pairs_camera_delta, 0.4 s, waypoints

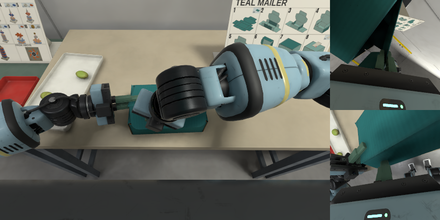R -43 22 437, -33 22 92, 90 38 22, 0. L -85 -28 476, 96 -13 26, 1 -87 -49, 7. Base. Camera 1298, 0 -54 -84

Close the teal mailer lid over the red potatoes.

R: position x=+0 y=-6 z=+28 rotation rx=+0.3 ry=+0.4 rz=+0.9 grip=+1 | L: position x=+2 y=+12 z=+3 rotation rx=+3.8 ry=+1.0 rz=+1.1 grip=-6 | base forward=+0 left=+0 turn_left=+0.0
